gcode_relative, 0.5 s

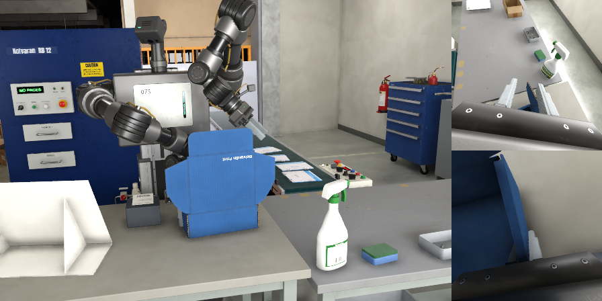R 343 21 61, 24 1 -97, 3 -100 0, 9. L 409 292 370, 27 65 -71, 86 -49 -11, 40. Base. Camera 1646 -158 626, -94 25 -23, 26 97 -3

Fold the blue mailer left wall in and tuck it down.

T1 G91 G1 X0.5 Y2.5 Z21.3 A0.0 B0.0 C-0.4 S31.4
T2 G91 G1 X-12.9 Y53.6 Z62.7 A5.5 B-9.6 C20.8 S40.3
